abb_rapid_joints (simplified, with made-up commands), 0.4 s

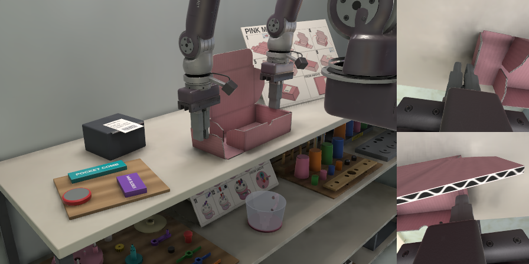R joints -13 52 -1 111 13 18 0, 437 -84 72, 0 7 -100, 2 -100 -7, 0. L joints 4 43 19 101 6 17 -9, 437 207 60, 1 -3 -100, 1 -100 3, 8. Torso joints 798. Base. Camera -221 797 404, 70 -62 -36, -67 -74 -3
T_ROB_R: MoveAbsJ [-13.3,52.2,-1.1,110.9,12.6,17.7,0.0], v10, fine, tool0;
T_ROB_R: g_MoveTo 0.0;
T_ROB_L: MoveAbsJ [3.8,42.8,19.3,100.9,5.9,16.9,-8.6], v10, fine, tool0;
T_ROB_L: g_MoveTo 7.8;
Set_torso [798.2];
Set_base [0.0,0.0,0.0];

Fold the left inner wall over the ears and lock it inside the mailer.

T_ROB_R: MoveAbsJ [-13.2,53.3,-0.8,110.1,13.3,17.2,-0.9], v20, fine, tool0;
T_ROB_L: MoveAbsJ [6.1,46.4,24.6,95.4,27.8,15.9,-32.4], v100, fine, tool0;
T_ROB_L: g_MoveTo 9.0;
